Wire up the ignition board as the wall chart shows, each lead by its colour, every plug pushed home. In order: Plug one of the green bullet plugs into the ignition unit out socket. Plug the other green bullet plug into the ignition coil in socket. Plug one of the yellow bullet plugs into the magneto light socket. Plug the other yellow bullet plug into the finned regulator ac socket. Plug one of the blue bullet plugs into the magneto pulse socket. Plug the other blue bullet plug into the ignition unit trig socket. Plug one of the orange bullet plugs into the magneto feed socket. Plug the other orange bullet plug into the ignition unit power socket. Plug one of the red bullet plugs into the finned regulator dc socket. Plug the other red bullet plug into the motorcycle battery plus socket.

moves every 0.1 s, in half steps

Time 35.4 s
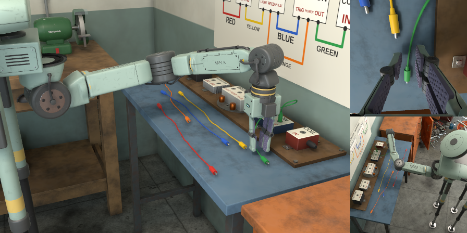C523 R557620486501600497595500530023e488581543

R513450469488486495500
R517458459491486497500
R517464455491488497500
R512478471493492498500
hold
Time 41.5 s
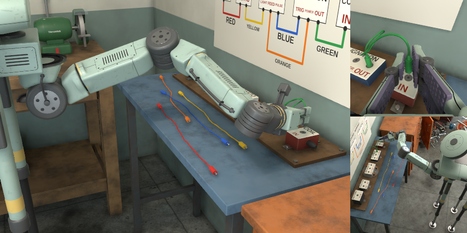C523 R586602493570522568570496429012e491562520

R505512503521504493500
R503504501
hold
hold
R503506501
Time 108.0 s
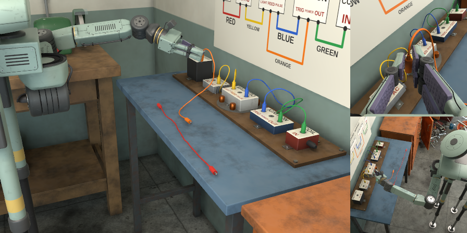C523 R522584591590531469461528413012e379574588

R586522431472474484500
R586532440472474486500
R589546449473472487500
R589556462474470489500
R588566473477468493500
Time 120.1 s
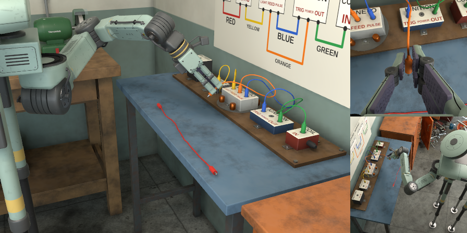C523 R529593532568572512520497402012e425565589

R574476475507488462500
R581486477507486462500
R584496482509486462500
R588508487511486463500
R588522494514488464500
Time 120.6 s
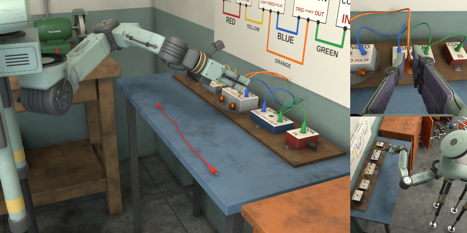C523 R551591526585545525530496405012e441564584

R590538501515488462500
R588550508518490463500
R581564517518492465500
R573570519519494467500
R546550513512498479500
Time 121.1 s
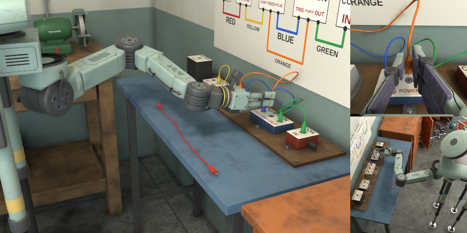C523 R571605529592513536536499407012e459579577

R518522505506500492500
hold
R499502503
hold
hold
hold
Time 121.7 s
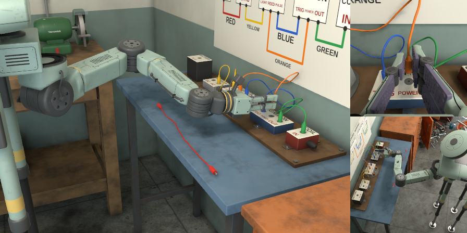C523 R572606529593511536536500407012e460581577

R501502502
hold
hold
hold
R499506498
R499512498501500497500
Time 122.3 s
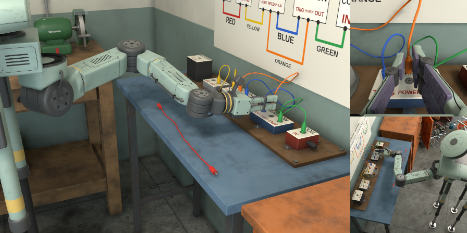C523 R572607529593511536536500407012e460582577

R499516498
R499516498
R499518498
R500522500e505506496
R501524502499500503500
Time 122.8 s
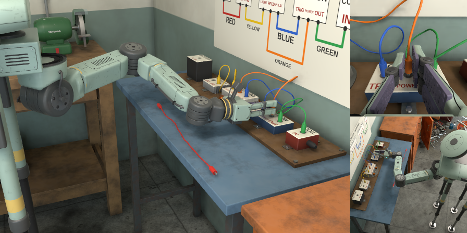C523 R572611529593509536536500407012e461584576

R501528502497500505500
R503536501496500508500
R503540501497500509500
R503536501
R503532501
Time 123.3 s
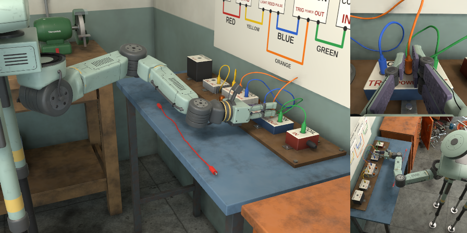C523 R572612529593509536536500407012e461586576

R503518501498500507500
R503502501499500504500
R501498502
R501498502501500502500
hold
hold
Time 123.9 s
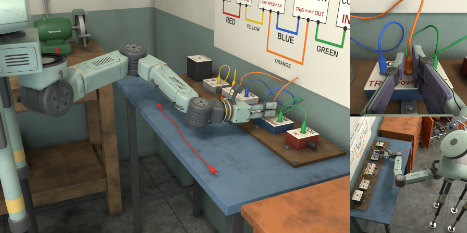C523 R572612529593510536536500407012e461585576

R500498500499500498511
hold
hold
hold
R497500499
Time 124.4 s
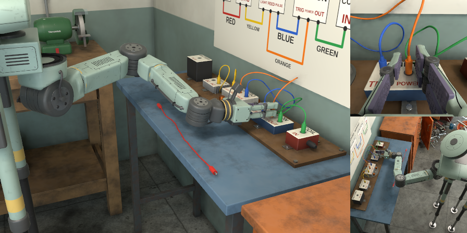C523 R572612529593510536536500407023e461585576

R483498493
R464492486499500503500
R450482482489502512500
R445474479479506519500
R443470478474508525500
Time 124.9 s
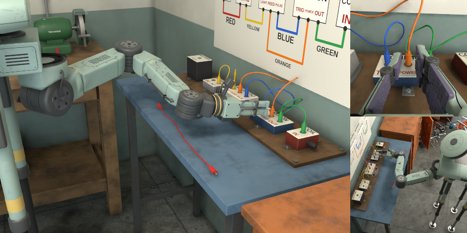C523 R563609526592519533534496406023e456582579

R444470474470508526500
R443472472470506526500e463468516
R445474471470502524500
R447474470470500524500
R448476468470500524500
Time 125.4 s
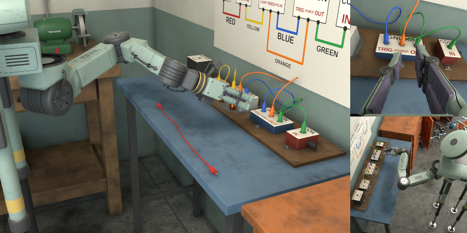C523 R548601519586546521533479408023e448575583

R449480465470498524500
R453482462467494523500
R456484459467490523500
R460486458469490522500
R463490455472488523500
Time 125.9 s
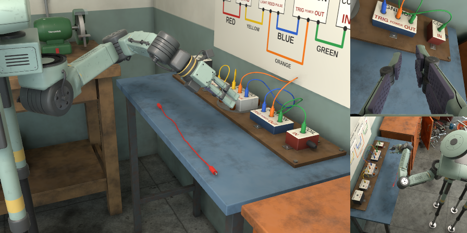C523 R536596509574566509544462418023e449574582

R464492452472484523500e533488479
R470494451471482522500e536486474
R472496450473480521500
R476500451475480520500
R480504450475478520500
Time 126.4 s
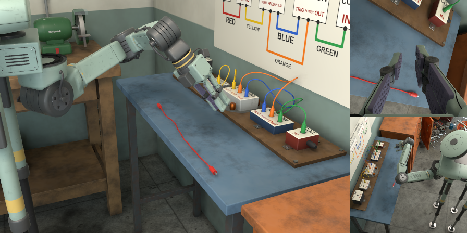C523 R528595496559581502564455437023e458571576

R485506450477476520500
R486508450477476520500
R488510449479476519500
R491512450481474519500
R493514452481474521500e534496467
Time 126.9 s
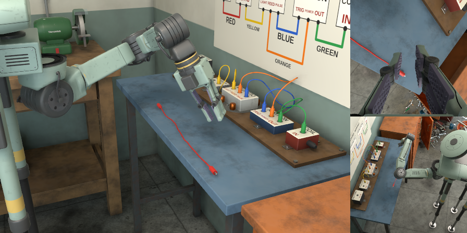C523 R524597483544590496583458463023e469571567

R494516454481472521500
R496518455483472518500
R497518457483470518500
R498520461485470519500
R497520463487468519500
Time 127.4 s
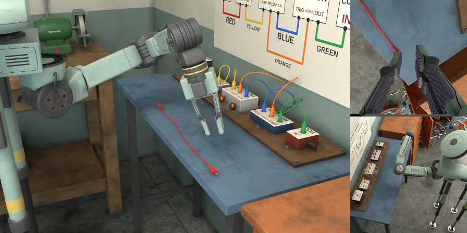C523 R523602472529595492595470492023e477572559

R498520467489470518500
R500522473489470520500e518506478
R500522479490470522500e516504478
R498520482493468523500
R500520485495470525500
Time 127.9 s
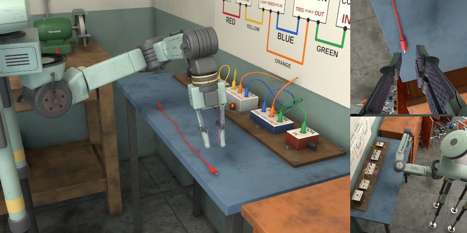C523 R522607465514599490597489521023e482573552

R501520491494474523500
R501514496497482516500
hold
hold
hold
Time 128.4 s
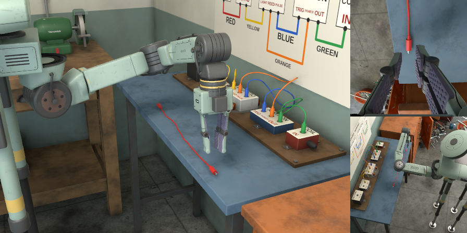C523 R523610464504599489594500534023e484576550

hold
hold
R500498500
hold
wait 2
R496522508
